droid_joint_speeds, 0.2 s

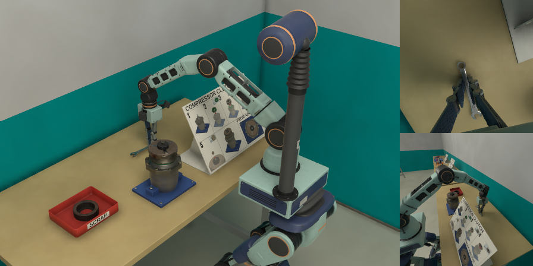R joints -8 52 0 72 0 56 103, 635 81 25, -1 0 -100, -100 9 1, 12. Torso joints 309. Base. Camera -790 1428 1259, 55 -65 -52, -76 -65 1

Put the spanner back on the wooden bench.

[0.00, 0.03, 0.00, -0.01, 0.00, -0.02, 0.00, 1.00, 0.000, 0.000, 0.000, 0.00]
